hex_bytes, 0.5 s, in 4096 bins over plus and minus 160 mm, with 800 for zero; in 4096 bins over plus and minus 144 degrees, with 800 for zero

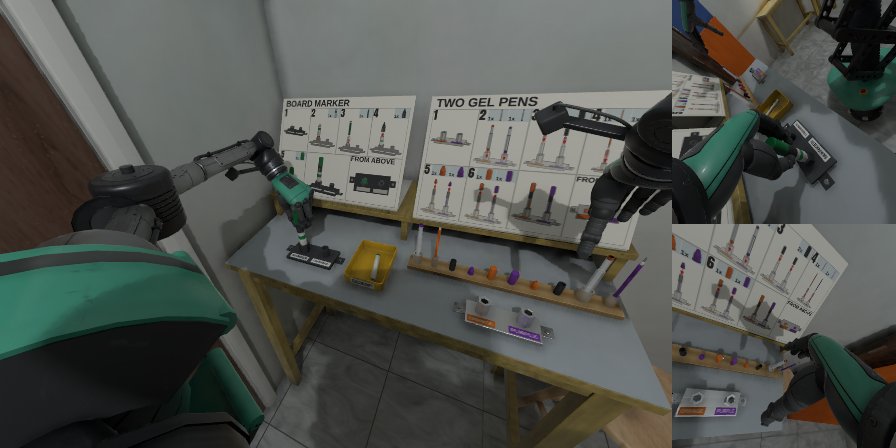R 356 266 305, 0 100 0, 71 0 70, 96, tips 15 -12 123, 21 106 124, 4 106 125, -13 107 122, -28 104 102. L -141 392 561, 1 100 1, -78 0 62, 12, tips 16 -34 124, 24 -61 125, 6 -60 126, -10 -42 56, -22 -42 51. Base. Camera 493, -6 58 81, 99 10 0

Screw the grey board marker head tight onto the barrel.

8008008008008008000008008008008008008008008008008008008008008008007F77F97F58017FD99DFFF800800800800800800800800800800800800800800800800800800
